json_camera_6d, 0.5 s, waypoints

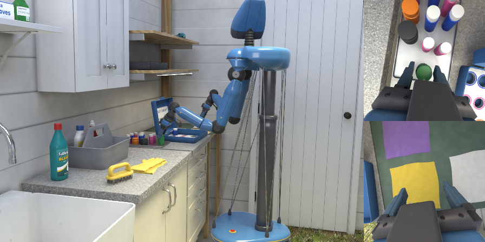R 169 -31 3328, -43 87 23, 26 -13 96, 94. L -147 103 2696, -43 87 23, 27 -12 96, 51. Base. Camera 538, 1 -99 -14
{"right": {"position": [0.169, -0.031, 3.328], "rotation": [-0.863, -0.473, 0.175, 0.263, -0.127, 0.956], "gripper": 0.094}, "left": {"position": [-0.147, 0.103, 2.696], "rotation": [-0.862, -0.475, 0.179, 0.267, -0.124, 0.956], "gripper": 0.051}, "base": [0.000, 0.000, 0.000]}

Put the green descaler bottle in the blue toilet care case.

{"right": {"position": [0.169, -0.032, 3.328], "rotation": [-0.863, -0.473, 0.175, 0.263, -0.127, 0.956], "gripper": 0.094}, "left": {"position": [-0.147, 0.102, 2.696], "rotation": [-0.861, -0.475, 0.179, 0.267, -0.124, 0.956], "gripper": 0.035}, "base": [0.000, 0.000, 0.000]}
